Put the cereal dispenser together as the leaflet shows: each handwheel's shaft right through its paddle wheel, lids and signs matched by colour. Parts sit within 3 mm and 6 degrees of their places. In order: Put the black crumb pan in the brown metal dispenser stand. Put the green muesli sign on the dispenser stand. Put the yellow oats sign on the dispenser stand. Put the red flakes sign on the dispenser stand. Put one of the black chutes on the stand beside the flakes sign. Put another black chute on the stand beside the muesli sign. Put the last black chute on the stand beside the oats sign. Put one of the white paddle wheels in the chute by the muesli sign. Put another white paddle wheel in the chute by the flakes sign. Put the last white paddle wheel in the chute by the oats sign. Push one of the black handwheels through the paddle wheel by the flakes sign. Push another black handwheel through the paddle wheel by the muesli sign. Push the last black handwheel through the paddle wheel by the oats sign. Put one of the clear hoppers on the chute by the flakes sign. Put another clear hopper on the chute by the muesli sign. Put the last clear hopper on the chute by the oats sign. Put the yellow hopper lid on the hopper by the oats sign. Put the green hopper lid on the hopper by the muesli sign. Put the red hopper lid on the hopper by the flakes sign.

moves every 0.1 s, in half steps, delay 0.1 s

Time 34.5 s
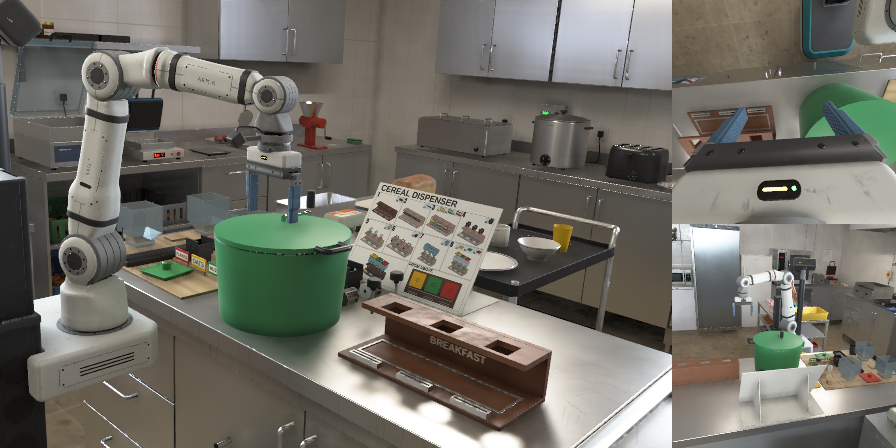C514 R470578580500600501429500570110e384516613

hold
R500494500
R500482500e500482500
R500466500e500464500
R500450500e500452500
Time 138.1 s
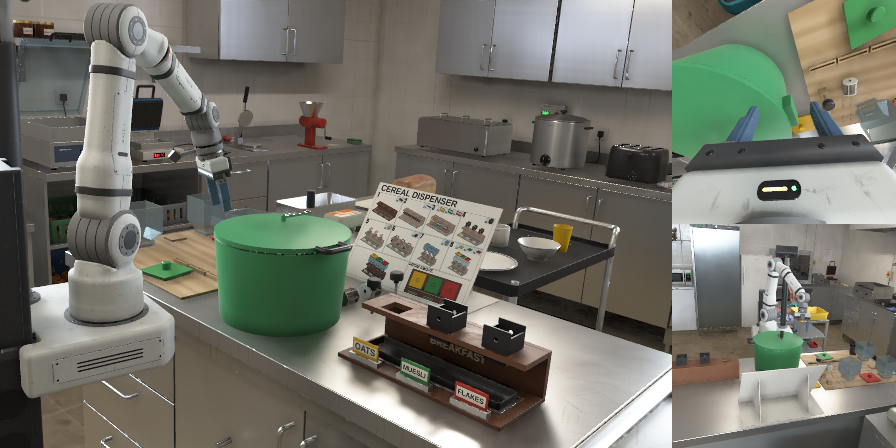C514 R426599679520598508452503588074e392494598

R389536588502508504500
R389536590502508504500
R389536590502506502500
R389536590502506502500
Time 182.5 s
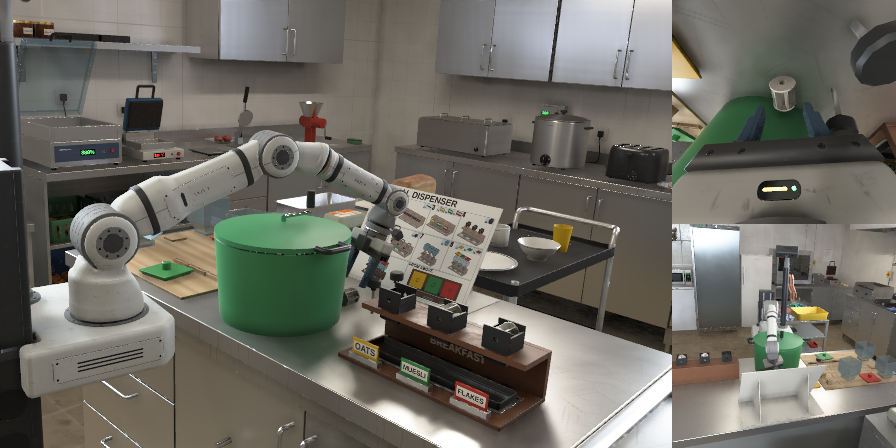C514 R517641673463592488570520432054e466556632

R479544494
R484536495
R490522497
hold
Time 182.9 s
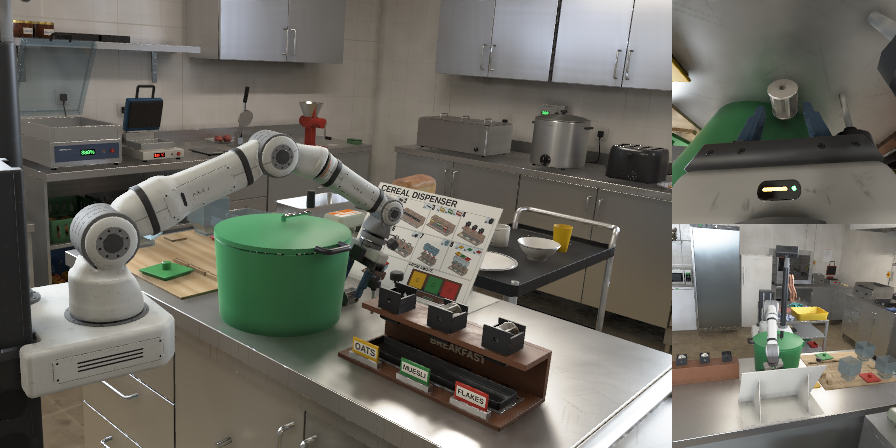C514 R514649672463592488570520432054e466556633

hold
R500500500500502500460
R500500500500502500460
R500500498500500502460
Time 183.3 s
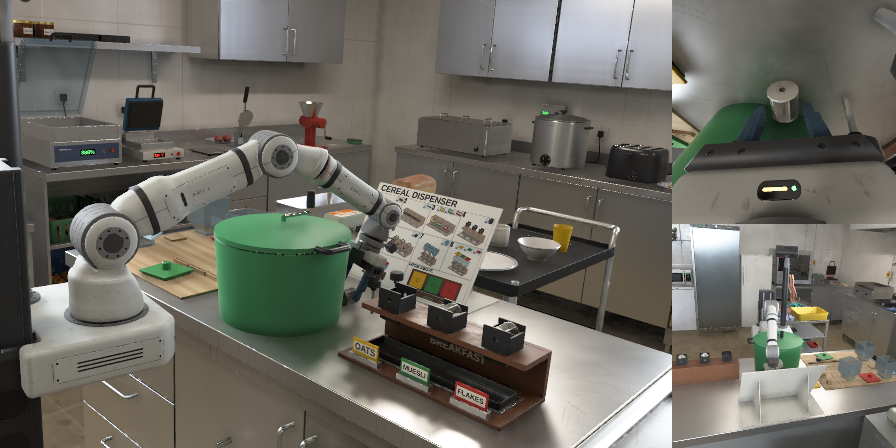C514 R514650672462592488570520431045e466556633

R500498498500500500460
R500500500500500500490
R500498500500500500490
R498500500500500500490
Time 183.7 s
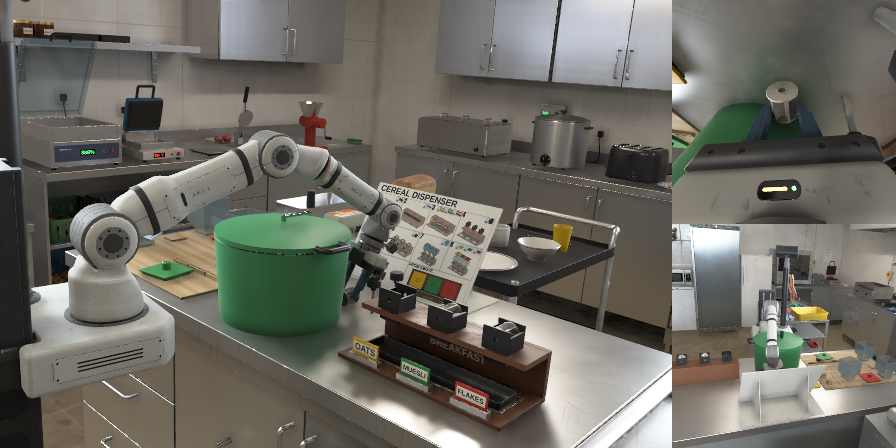C514 R514650671462592488570520431038e466556633

R500498500500500500500
hold
hold
hold
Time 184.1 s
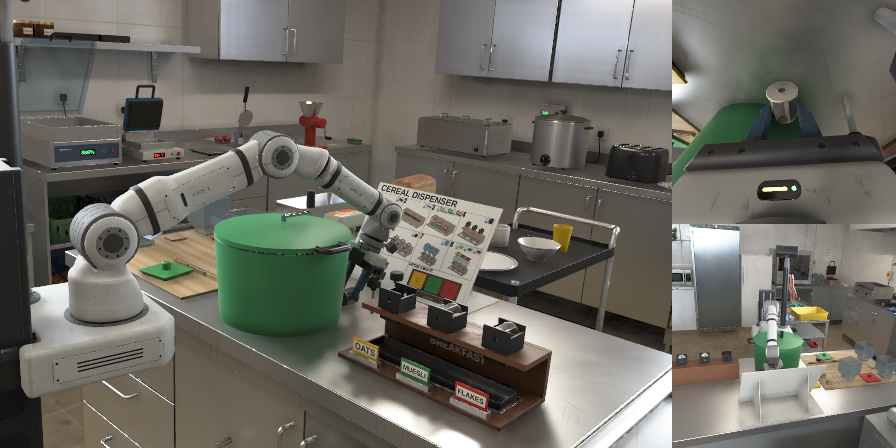C514 R514650672462592488570520431038e466556633

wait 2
R502484500
R504466500
R508452501
R512452503
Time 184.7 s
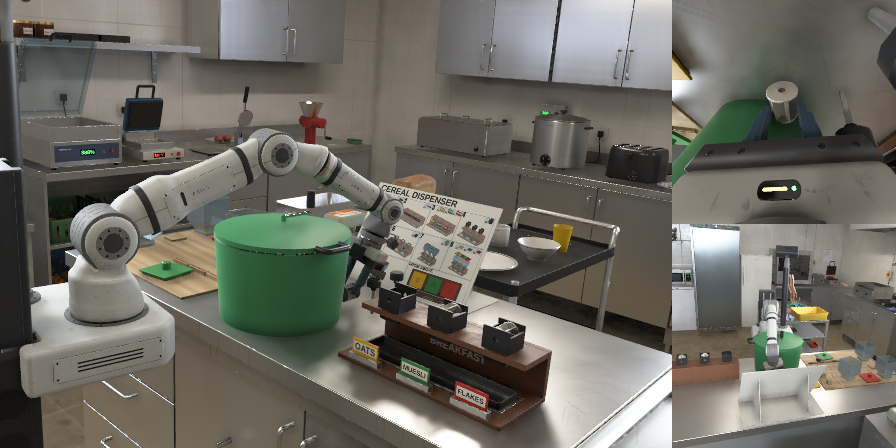C514 R514644672462592488570520431038e465554632

R516452505
R518450500
R521442486
R524436470500500498500
